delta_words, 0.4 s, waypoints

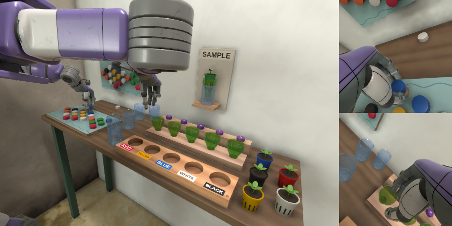R -73 221 663, 1 100 0, 32 0 95, 32, tips 15 23 124, 23 71 126, 6 70 125, -10 40 66. L -442 339 938, 0 100 1, -7 1 -100, 24, tips 16 -28 124, 24 -67 125, 6 -66 125, -10 -42 58. Base. Camera 1189, 1 36 93, 100 -4 0

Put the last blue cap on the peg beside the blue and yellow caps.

R right 0 open 1t500500500i500500500r500500500 L down 7 near 2 tipaway 0 close 15t499492498i499504499m500505498r500499498 B500500500
